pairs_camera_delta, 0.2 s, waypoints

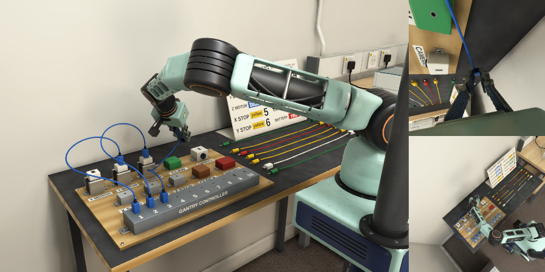R -73 0 1215, 21 46 86, -93 -16 32, 16. Base. Camera 514, -1 -93 -37

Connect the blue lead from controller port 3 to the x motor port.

position x=-6 y=-47 z=-37 rotation rx=-12.3 ry=+1.4 rz=+10.5 grip=-16 | base forward=+0 left=+0 turn_left=+0.0
